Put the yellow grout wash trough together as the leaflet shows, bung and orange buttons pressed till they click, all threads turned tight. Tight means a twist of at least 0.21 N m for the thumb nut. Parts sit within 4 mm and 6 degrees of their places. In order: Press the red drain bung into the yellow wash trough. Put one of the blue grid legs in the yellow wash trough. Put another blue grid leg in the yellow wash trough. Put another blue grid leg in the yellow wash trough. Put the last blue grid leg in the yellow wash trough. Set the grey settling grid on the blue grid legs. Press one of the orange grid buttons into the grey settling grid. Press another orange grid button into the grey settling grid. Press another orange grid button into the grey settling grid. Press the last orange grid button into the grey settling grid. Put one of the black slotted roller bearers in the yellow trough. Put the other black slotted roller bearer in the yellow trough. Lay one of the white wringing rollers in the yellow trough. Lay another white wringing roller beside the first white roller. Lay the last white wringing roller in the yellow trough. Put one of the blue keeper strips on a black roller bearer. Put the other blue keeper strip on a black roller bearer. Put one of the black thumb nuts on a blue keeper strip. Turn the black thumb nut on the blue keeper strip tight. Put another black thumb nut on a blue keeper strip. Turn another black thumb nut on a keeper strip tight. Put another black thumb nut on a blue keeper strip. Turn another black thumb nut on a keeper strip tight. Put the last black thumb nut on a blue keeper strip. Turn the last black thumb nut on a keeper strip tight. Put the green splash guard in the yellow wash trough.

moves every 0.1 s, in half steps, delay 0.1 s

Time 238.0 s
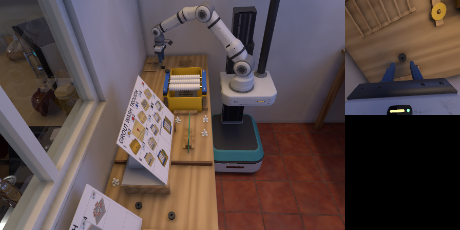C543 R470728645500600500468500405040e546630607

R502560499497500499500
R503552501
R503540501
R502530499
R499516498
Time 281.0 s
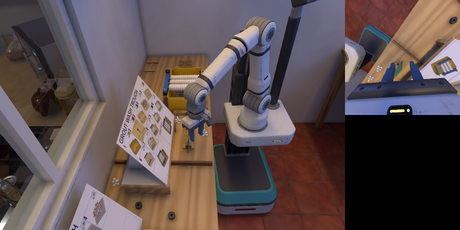C543 R518697419500600499423500436040e586608478

B549501484
B552500482
B554499479
B554498478
B553498478
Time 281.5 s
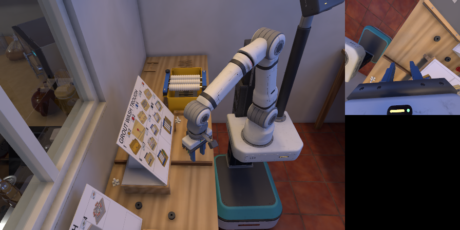C543 R518697393500600500422500437040e586608452

B551497480
B548497481
B544496484
B538496487
B531496491
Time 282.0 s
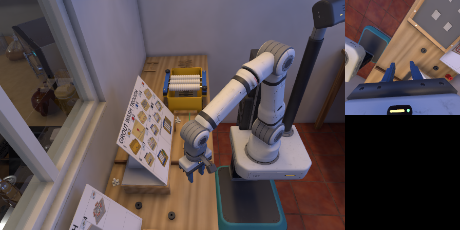C543 R514697370500600500420500440040e585608426

B524495495
B516495499
B507495503
hold
hold
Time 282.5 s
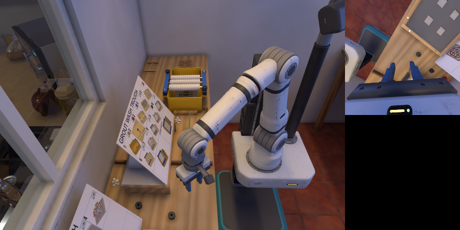C543 R512697363500600500419500442040e584608415

hold
hold
hold
R470522492500478500500 B500500500
R438546485500454500500
R412570480501440497500
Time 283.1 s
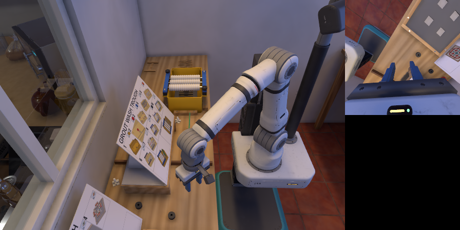C543 R510698363500600499423499437040e582608414

R408580482499434498500
R423592483500444500500
R444596487498460501500
R473580493498478501500
R490556499
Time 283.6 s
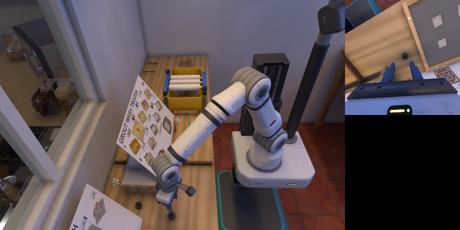C543 R490721358501600500463501407040e559618402

R500528500
R500508500501500502500
hold
hold
hold
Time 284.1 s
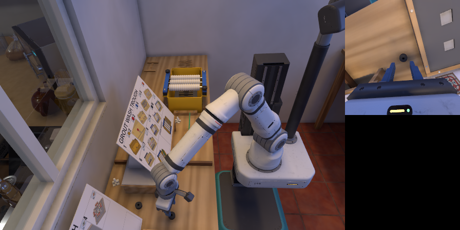C543 R488728358501600500466500406040e556620399

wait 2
R501526497500514500500
R501550497498528501500
R500558496498530501500
R499548498498522501500
R499540498500512500500
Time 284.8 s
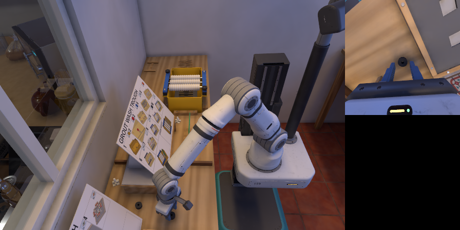C543 R489739357500600499449500414040e551624397

R499530498
R500516500
hold
hold
R500498500500500500460
hold
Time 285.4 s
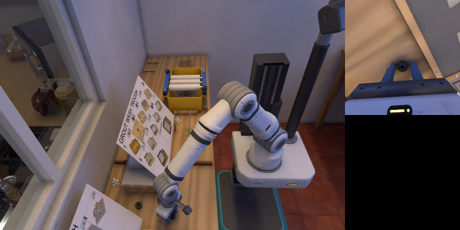C543 R488743357500600500447500415040e550625396

hold
hold
hold
hold
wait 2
R500464500
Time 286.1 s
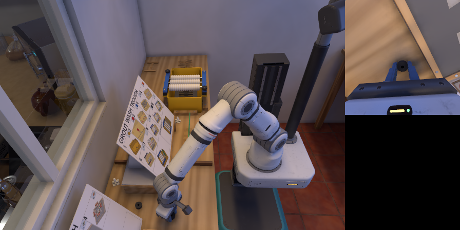C543 R488743357500600500447500415028e550625396

R501424502
R504392507500498500500
R504384514500494500500
R506390526500488500500
R511406542500482500500
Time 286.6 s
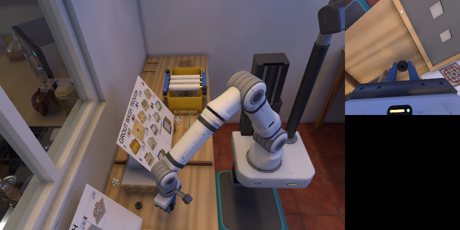C543 R489723358500600499449499414028e558618401

R513438562502474499500
R519468579502464499500
R524482600502456499500
R528482616500450500500
R530482623500446500500
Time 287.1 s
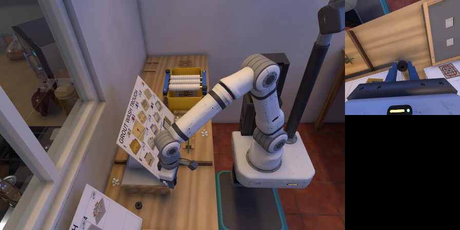C543 R494707380500600499480499402028e574610416

R529482625502444499500
R526482624502444499500
R524482625502444499500
R521482627502444499500
R514482626502444499500
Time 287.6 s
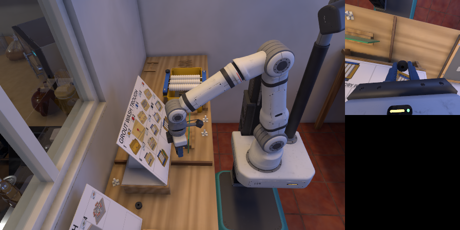C543 R500703410500600499526499404028e585607425

R507482628502442499500
R501480629502442499500
R494480629502442499500
R489482627502442499500
R483480626501444502500
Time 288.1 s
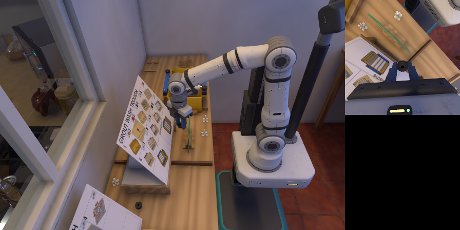C543 R502697444500600499572499430028e588606429

R479480626501444502500
R471482626502444499500
R464482625502444499500
R462482624501444502500
R462482624501444502500
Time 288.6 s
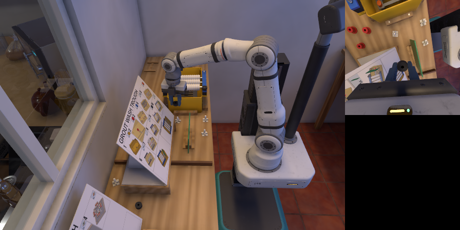C543 R495692478501600499597499476028e576609439

R459482624501444502500
R458484622500446500500
R463488614500448500500
R467498603503454501500
R474526575503466501500
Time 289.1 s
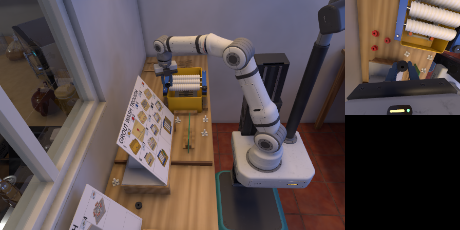C543 R485688510500600499596500527028e560619456

R482552545501478502500
R492558521
R497546506
R500526500
R499510498
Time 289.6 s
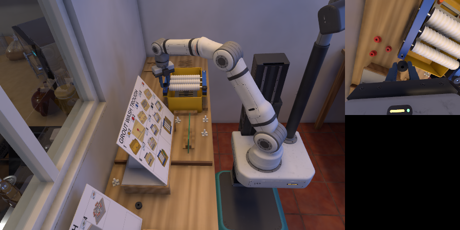C543 R482698522500600500590500543028e554625464

hold
hold
hold
R500498500
hold
hold
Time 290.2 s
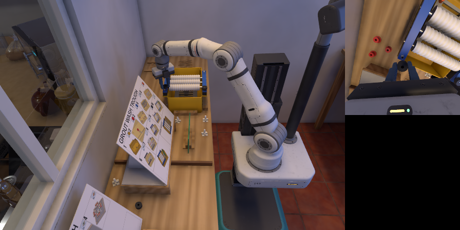C543 R482700521499600500590500543028e554625464

hold
R497504506
R493506516
R492508518
R494508517502502499500
R497508511503514501500
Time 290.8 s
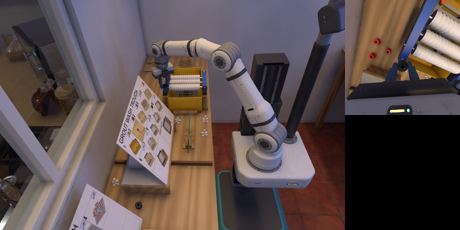C543 R480701524500600500590500543028e552627466

R498508504501528502500
R500506500500536500500
R502506499502538499500
R500506500502538499500
R500506500500538500500
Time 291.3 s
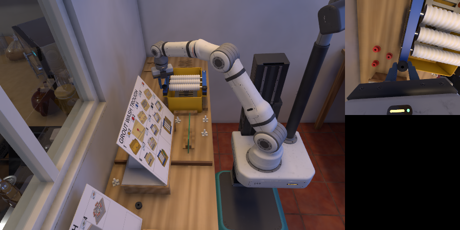C543 R480703525500600501598500520028e552628467

R500510500500536500500
R500512500500534500500
R499506498500522500500
hold
hold
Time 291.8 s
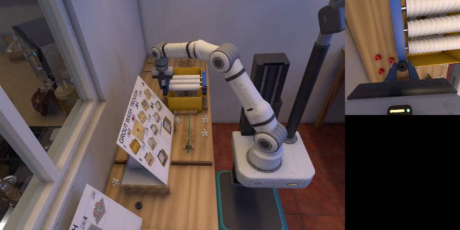C543 R480705525500600501599500489028e551628467

R499504498500542500500
R499504498500584500500
R499504498501602502500
R499504498503604501500
R499504498503604501500
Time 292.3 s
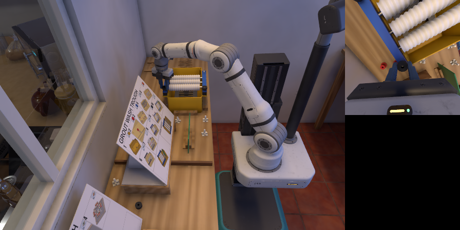C543 R480705525500600501582500443028e551628467

R499504498501604502500
R497504499501604502500
R497504499503604501500
R498502501503606501500
R498502501503606501500
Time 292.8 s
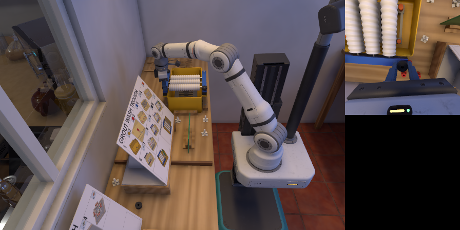C543 R480705525500600501490501400028e551628467

R498502501503604501500
R498502501503604501500
R498502501503604501500
R498502501503604501500
R498502501503604501500
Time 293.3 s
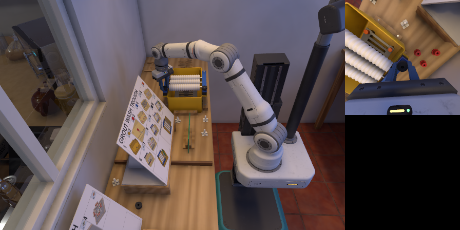C543 R480705525500600500417500444027e551628467

R498502501503604501500
R498502501503604501500
R498502501501604502500
R498502501501604502500
R500502500501606502500
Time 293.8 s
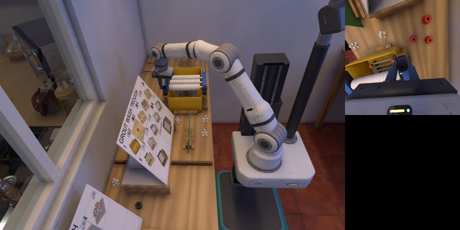C543 R480705525500600501407500536027e551628467

R500502500503606501500
R500502500503604501500
R500502500503604501500
R500502500503604501500
R500502500503604501500
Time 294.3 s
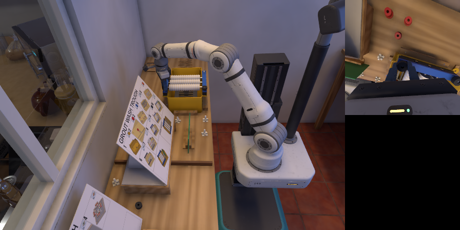C543 R480705525500600500487500599027e551628467

R500502500503598501500
R500502500503562501500
R500502500502522499510
R500502500502504499507
hold
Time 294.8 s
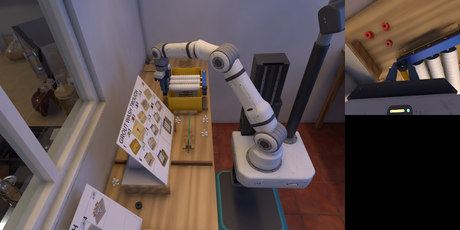C543 R480705525500600500542500591028e551628467

hold
R500498500500492500500
R500498500500454500500
R500498500499412498500
R499500498499392498500
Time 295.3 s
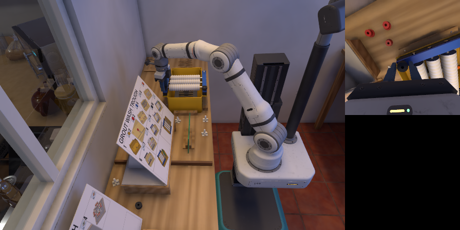C543 R480705525500600501529499596034e551628467

R500500500499388498500
R500500500499388498500
R500498500497388499500
R500500500497388499500
R500500500500388500500
